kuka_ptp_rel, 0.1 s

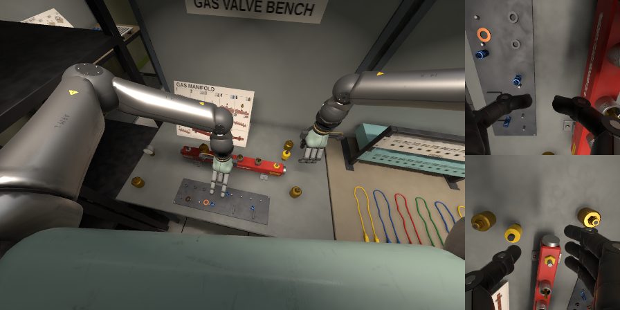R joints 109 45 -130 103 -61 8 -35, 517 -291 178, -1 1 -100, -100 -2 1, 55, tips 0 -37 144, 23 35 146, 0 36 147, -23 36 147. L joints 90 17 -113 107 -68 -7 -16, 432 48 118, 0 -1 -100, 97 -25 1, 22, tips 0 21 129, 23 -101 131, 0 -19 131, -23 -100 131. Torso joints 894. Base. Head 2 57. Camera 125 2 747, 54 2 -84, 4 -100 0

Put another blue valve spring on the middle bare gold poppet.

R: PTP_REL {A1 -0.06, A2 0.01, A3 -0.02, A4 0.00, A5 0.06, A6 -0.07, A7 0.00}
R: GRIP(55.5)
L: PTP_REL {A1 -1.72, A2 -1.36, A3 -1.77, A4 0.67, A5 1.32, A6 -2.81, A7 0.88}
L: GRIP(22.7)
